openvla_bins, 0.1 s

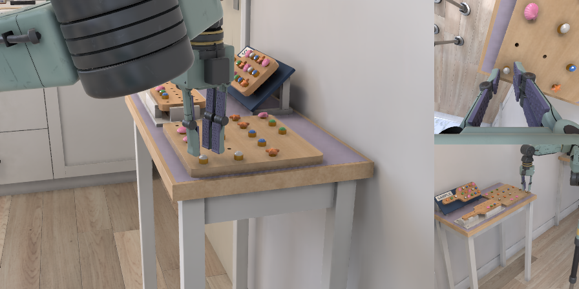R -21 -5 847, 1 94 34, 80 -21 57, 24. Camera 317, 0 -94 -34

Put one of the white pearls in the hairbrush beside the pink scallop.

128 130 129 128 128 128 51
